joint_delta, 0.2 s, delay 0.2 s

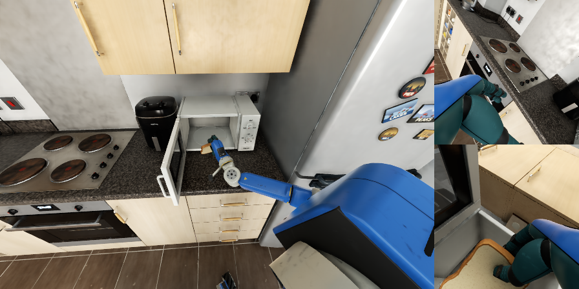R joints 13 49 -35 103 -68 -46 111, 651 -290 146, 91 -10 -39, 39 -3 92, 8, tips 15 35 125, 21 57 125, 4 57 126. L joints -32 43 43 138 83 -60 76, 390 352 248, 44 -82 -36, -76 -56 34, 96, tips 15 12 123, 21 -106 124, 4 -106 125. Torso joints 719. Base. Head -29 39. Camera 127 -41 610, 68 -37 -63, -48 -88 0

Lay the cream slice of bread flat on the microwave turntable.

R618431504313495513523499t500501500i500500500m500500500 L499500502501501499501500 B500500500 E500500
